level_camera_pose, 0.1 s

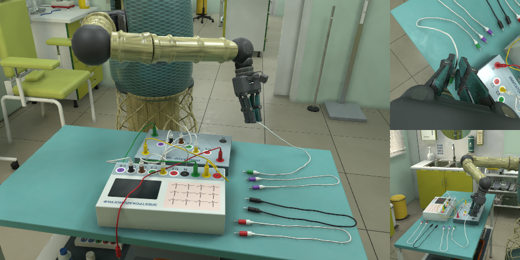R 209 527 1059, 21 91 -36, -87 0 -50, 12. Camera 664, 1 48 88, 100 -2 0
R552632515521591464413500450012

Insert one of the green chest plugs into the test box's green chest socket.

R544630513515584449404500471000
